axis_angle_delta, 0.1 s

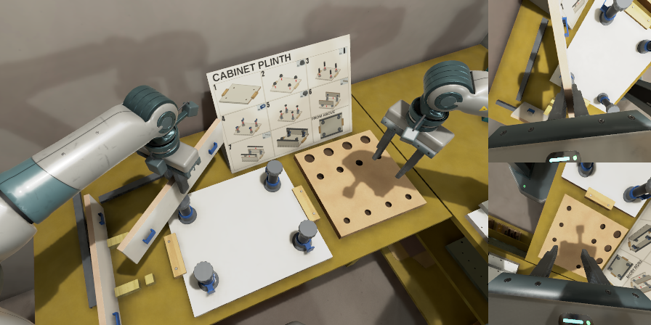R 485 -370 180, 0 0 -100, 96 29 0, 60. L 620 138 188, 0 1 -100, -77 -64 0, 14. Base. Camera 245 114 817, 50 -19 -84, -37 -93 -1

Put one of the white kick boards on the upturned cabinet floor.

right position: 0.0 0.0 0.0
left position: 1.5 -3.8 0.1; rotation: -0.04 -0.01 -1.00 12.0; gripper: 0.0
base: 0.0 0.0 0.0
